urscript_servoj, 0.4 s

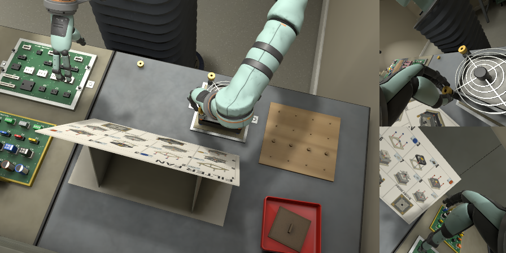R joints 122 25 -119 104 -126 59 -81, 463 16 244, 0 0 -100, 100 0 0, 81, tips 13 -10 103, 18 89 104, 3 90 105. L joints 49 56 -57 67 145 -103 -78, 442 312 96, 1 -1 -100, 52 86 -1, 13, tips 13 -26 104, 20 -52 106, 6 -52 105. Torso joints 374. Base. Camera 841 386 933, -38 -10 -92, -25 97 0
servoj([2.1279, 0.4399, -2.0753, 1.8227, -2.1949, 1.0300, -1.4064]) # right
rq_move(0) # right
set_thumb([0.013, -0.010, 0.103]) # right
set_index([0.018, 0.089, 0.104]) # right
set_middle([0.003, 0.090, 0.105]) # right
servoj([0.8566, 0.9858, -0.9930, 1.1776, 2.5287, -1.7993, -1.3529]) # left
rq_move(215) # left
set_thumb([0.013, -0.026, 0.104]) # left
set_index([0.020, -0.052, 0.106]) # left
set_middle([0.006, -0.052, 0.105]) # left
set_torso([0.374])
set_base([0.000, 0.000, 0.0000])

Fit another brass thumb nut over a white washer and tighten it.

servoj([2.1294, 0.4385, -2.0743, 1.8243, -2.1948, 1.0318, -1.4049]) # right
servoj([1.0130, 0.8020, -1.1235, 1.0621, 2.5562, -2.4016, -1.7276]) # left
rq_move(253) # left
set_thumb([0.013, -0.039, 0.100]) # left
set_index([0.019, -0.046, 0.103]) # left
set_middle([0.005, -0.045, 0.103]) # left
set_base([0.000, 0.000, -0.0002])
